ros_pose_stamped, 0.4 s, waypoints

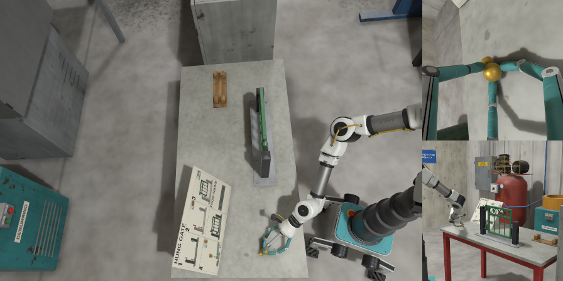R 482 353 18, 37 68 -64, -34 -54 -77, 28, tips 0 -21 199, 18 10 199, -17 10 199. Base. Camera 480 508 1554, 26 -35 -90, -92 -37 -13
pose: {position: {x: 0.4819, y: 0.3533, z: 0.0185}, orientation: {x: -0.871, y: 0.244, z: -0.098, w: 0.415}}
gripper: {position: 0.0276}
thumb: {thumb_x: 0.0000, thumb_y: -0.0207, thumb_z: 0.1989}
index: {index_x: 0.0176, index_y: 0.0101, index_z: 0.1987}
middle: {middle_x: -0.0169, middle_y: 0.0101, middle_z: 0.1990}
base: {forward: 0.0000, left: 0.0000, turn_left: 0.000}

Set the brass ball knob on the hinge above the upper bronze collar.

pose: {position: {x: 0.4833, y: 0.3512, z: 0.0354}, orientation: {x: -0.871, y: 0.250, z: -0.095, w: 0.412}}
gripper: {position: 0.0118}
thumb: {thumb_x: 0.0000, thumb_y: -0.0097, thumb_z: 0.1959}
index: {index_x: 0.0036, index_y: 0.0021, index_z: 0.1937}
middle: {middle_x: -0.0029, middle_y: 0.0011, middle_z: 0.1940}
base: {forward: 0.0001, left: 0.0002, turn_left: 0.000}
